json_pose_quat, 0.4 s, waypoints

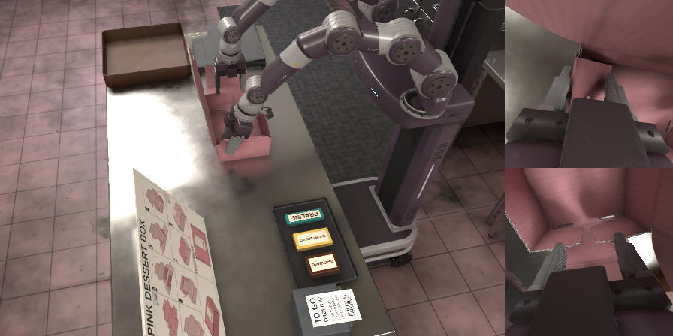R 575 -139 92, 3 -1 -100, 100 -2 3, 73. L 626 86 60, 39 -5 -92, -2 -100 4, 51. Base. Camera 790 1061 1086, -16 -63 -76, -97 23 1
{"right": {"position": [0.575, -0.139, 0.092], "rotation": [0.013, 0.714, 0.700, 0.005], "gripper": 0.073}, "left": {"position": [0.626, 0.086, 0.060], "rotation": [0.023, 0.980, -0.003, 0.197], "gripper": 0.051}, "base": [0.000, 0.000, 0.000]}

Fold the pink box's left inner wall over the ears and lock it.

{"right": {"position": [0.576, -0.139, 0.081], "rotation": [0.010, 0.714, 0.700, 0.003], "gripper": 0.058}, "left": {"position": [0.626, 0.086, 0.059]}, "base": [0.000, 0.000, 0.001]}
